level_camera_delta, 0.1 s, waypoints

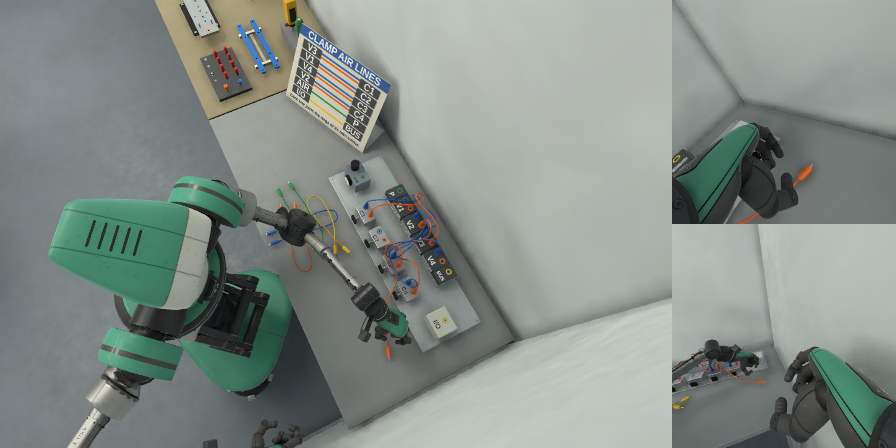R -117 1104 -62, 25 71 66, 97 -19 -17, 13, tips 17 27 107, 17 67 108, 6 43 74, -10 41 66, -22 39 60. L 168 1340 148, -7 95 -31, -97 0 23, 13, tips 17 -27 106, 17 -67 108, 6 -43 74, -9 -40 66, -21 -39 59. Base. Camera 1425, 0 93 37, 100 0 0

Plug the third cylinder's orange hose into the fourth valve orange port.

R500500501499500499501t500500500i500500500m500500499r500500500l500500500 L498555473476490505501t500500500i500500500m500500499r500500500l500500500 B500500500
